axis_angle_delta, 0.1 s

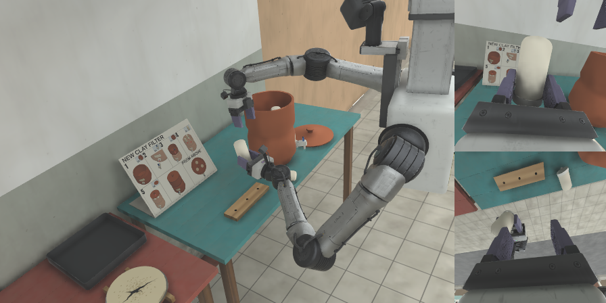R 636 -28 388, -13 3 -99, -22 -97 0, 68. L 601 66 275, 95 -27 17, -27 -96 -3, 50. Base. Camera -40 1189 1086, 46 -72 -51, -88 -46 -14

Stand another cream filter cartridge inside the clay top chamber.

right position: -1.3 5.6 -0.3; rotation: 0.10 0.83 -0.54 2.7
left position: -0.4 -1.1 0.9; rotation: -0.55 -0.83 0.07 6.8; gripper: 4.2
base: 0.0 0.0 0.0
